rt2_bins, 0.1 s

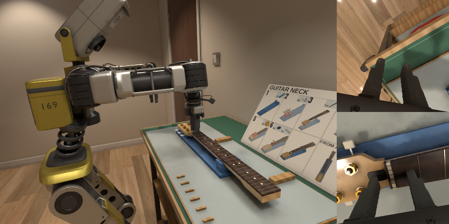R 485 -61 81, 0 0 -100, -14 -99 1, 40. L 438 346 164, 0 1 -100, 60 -80 0, 25. Base. Camera 39 -797 402, 38 89 -26, 91 -41 -8

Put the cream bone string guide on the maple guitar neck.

0 128 128 133 128 128 128 162 128 128 128 128 128 128 197 128 128 128
